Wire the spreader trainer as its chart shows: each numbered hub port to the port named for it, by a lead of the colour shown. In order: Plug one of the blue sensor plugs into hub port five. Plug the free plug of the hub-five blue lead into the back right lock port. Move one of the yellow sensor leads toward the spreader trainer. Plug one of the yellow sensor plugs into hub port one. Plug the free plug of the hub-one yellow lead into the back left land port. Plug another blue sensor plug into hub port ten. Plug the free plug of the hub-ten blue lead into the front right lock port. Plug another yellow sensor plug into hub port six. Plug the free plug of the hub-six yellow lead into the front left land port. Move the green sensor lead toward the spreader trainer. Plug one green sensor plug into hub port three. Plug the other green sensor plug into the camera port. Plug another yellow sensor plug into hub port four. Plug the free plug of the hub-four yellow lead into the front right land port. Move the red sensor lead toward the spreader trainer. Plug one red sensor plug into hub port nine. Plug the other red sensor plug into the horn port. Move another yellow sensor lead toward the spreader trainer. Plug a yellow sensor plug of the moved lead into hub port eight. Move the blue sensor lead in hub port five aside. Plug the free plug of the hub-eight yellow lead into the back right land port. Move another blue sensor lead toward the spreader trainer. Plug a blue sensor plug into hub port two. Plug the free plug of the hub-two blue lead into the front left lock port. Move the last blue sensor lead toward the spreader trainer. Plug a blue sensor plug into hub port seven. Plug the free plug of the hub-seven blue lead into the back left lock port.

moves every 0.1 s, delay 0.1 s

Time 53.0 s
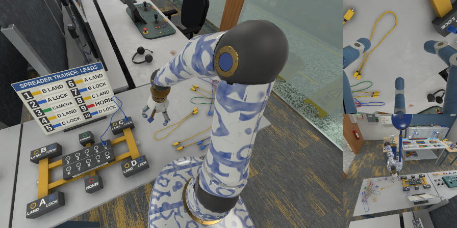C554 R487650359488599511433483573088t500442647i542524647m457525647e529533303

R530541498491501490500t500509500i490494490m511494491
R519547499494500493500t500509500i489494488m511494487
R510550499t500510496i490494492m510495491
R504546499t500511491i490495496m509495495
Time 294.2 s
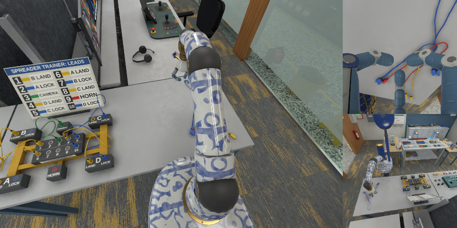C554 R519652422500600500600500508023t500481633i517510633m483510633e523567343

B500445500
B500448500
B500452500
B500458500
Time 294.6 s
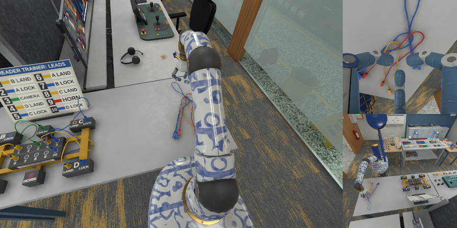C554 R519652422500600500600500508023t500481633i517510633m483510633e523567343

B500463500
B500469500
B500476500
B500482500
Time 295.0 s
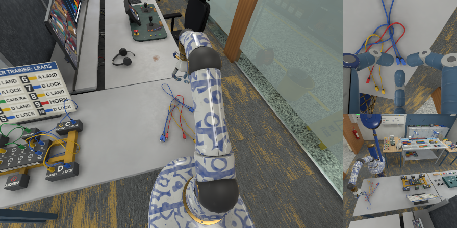C554 R519652422500600500600500508023t500481633i517510633m483510633e523567343

B500488500
hold
hold
hold
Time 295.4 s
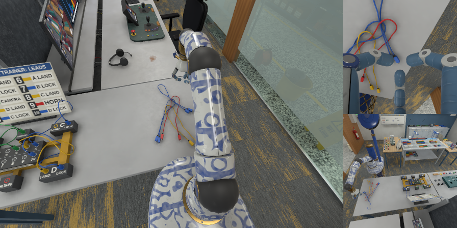C554 R519652422500600500600500508023t500481633i517510633m483510633e523567343

R499511500
R499525500
R497537499
R496544499
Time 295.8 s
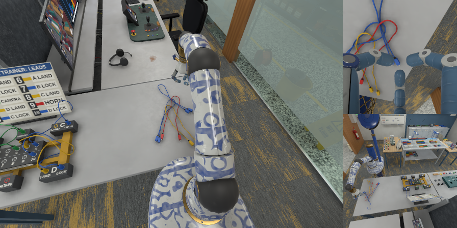C554 R519657422500600500600500508023t500481633i517510633m483510633e523569345

R496546499500499500500
R497543499
R497534499
R498524499
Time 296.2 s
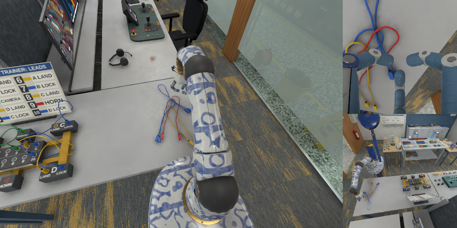C554 R517676421500600499600500509023t500481633i517510633m483510633e521578349

R499511500
hold
R500500500
hold
hold
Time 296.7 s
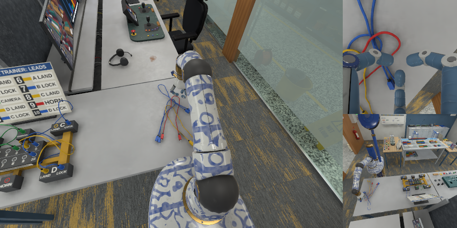C554 R517683421500600500600500509023t500481633i517510633m483510633e521581350

hold
hold
R501499500
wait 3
R500508500
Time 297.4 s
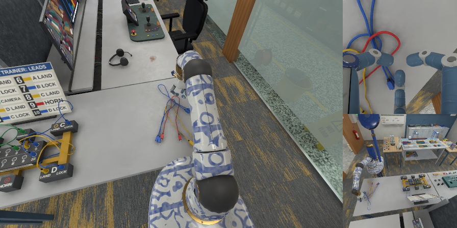C554 R517683421500600500600500509023t500481633i517510633m483510633e521581350

R500516500
R500518501
R500516500
R500514500
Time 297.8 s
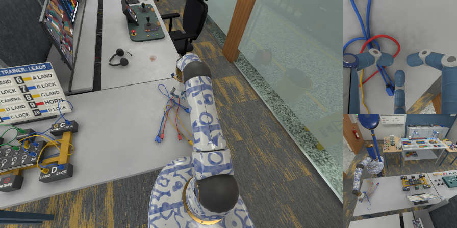C554 R517688421500600500600500509023t500481633i517510633m483510633e521585351

R500512500
R500510500
R500509499
hold
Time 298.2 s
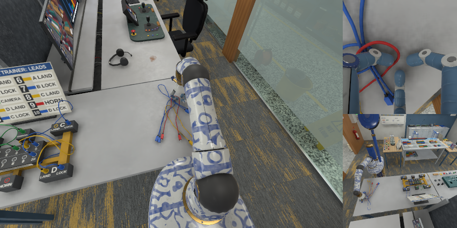C554 R517694421500600500600500509023t500481633i517510633m483510633e521588352

Rt500499500
R500502500
hold
R500502500
Rt500504501i497498501m503498501
Ri496498501m504498501
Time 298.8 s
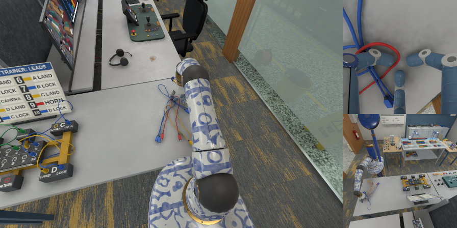C554 R517694421500600500600500509023t500481632i517510632m483510632e521589353

Rt500504500i496498500
Rt500504500i496497500m504498500
Rt500504500i496497500m504498500
Rt500504500i496498500m504498500
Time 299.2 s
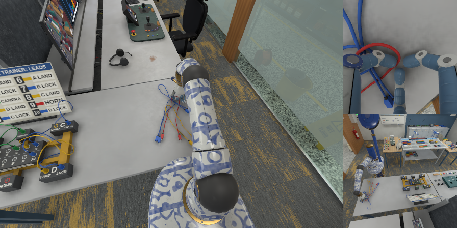C554 R517694422500600500600500509012t500486632i512507632m488507632e521589353

Rt500504500i496498500m504498500
Rt500504501i496498501m504498501
Rt500504501m504498501
Rt500505500i496497500m504497500
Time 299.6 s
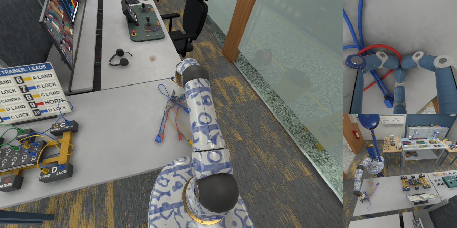C554 R517694422500600500600500509004t500490633i509505633m491505633e521589353

Rt500506499i495497499m505497499
Rt500502498i497498498m503498498
Rt500506496i493495495m508495495
Rt500509494i489493491m512493491
Rt500510493i487492490m513493490
